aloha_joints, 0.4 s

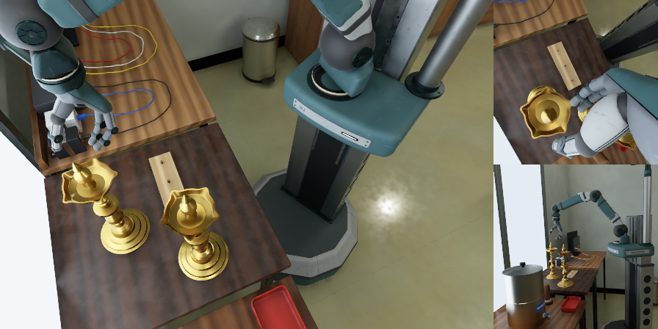R joints 25 28 81 71 160, 584 -245 386, 60 -5 -80, -79 6 -60, 53, tips 15 13 125, 21 81 126, 4 82 125. Torso joints 697. Base. Camera 670 217 855, -43 -35 -83, -64 77 1
[0.433, 0.491, 1.413, 1.234, 2.790, 0.56, 0.015, 0.013, 0.125, 0.021, 0.081, 0.126, 0.004, 0.082, 0.125, 0.697, 0.000, 0.000, 0.000]

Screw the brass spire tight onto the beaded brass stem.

[0.432, 0.246, 1.748, 1.148, 2.791, 0.63, 0.015, 0.009, 0.125, 0.021, 0.084, 0.126, 0.004, 0.085, 0.125, 0.697, 0.000, 0.000, 0.000]
